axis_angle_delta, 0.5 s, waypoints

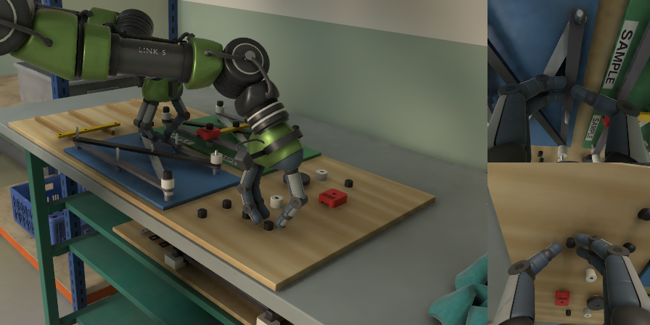R 415 -452 37, 0 -1 -100, -19 98 -1, 21, tips 0 -19 145, 12 18 147, -12 19 147. L 483 -68 44, -1 2 -100, 100 0 -1, 6, tips 0 12 129, 12 -12 131, -12 -12 131. Base. Camera -155 -964 429, 65 66 -37, 72 -69 4

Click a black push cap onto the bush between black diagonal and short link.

right position: 0.0 0.0 -0.9; gripper: 2.1; thumb: 0.0 0.0 0.0; index: 0.0 0.0 0.0; middle: 0.0 0.0 0.0
left position: 0.0 0.0 -0.2; rotation: -0.89 -0.37 0.26 0.1; gripper: 0.0; thumb: 0.0 -1.5 -1.1; index: 0.0 1.2 -0.6; middle: 0.0 1.2 -0.7
base: 0.0 0.0 0.0
